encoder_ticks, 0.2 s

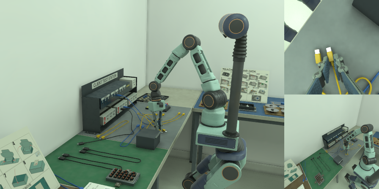R joints 33 27 26 125 -10 41 -143, 366 -36 824, -15 11 -98, 60 80 0, 13. Torso joints 295. Base. Camera -80 1624 1536, 31 -91 -27, -95 -33 2
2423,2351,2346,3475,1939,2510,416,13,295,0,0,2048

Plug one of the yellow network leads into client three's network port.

2429,2340,2350,3475,1944,2523,412,0,295,0,0,2048
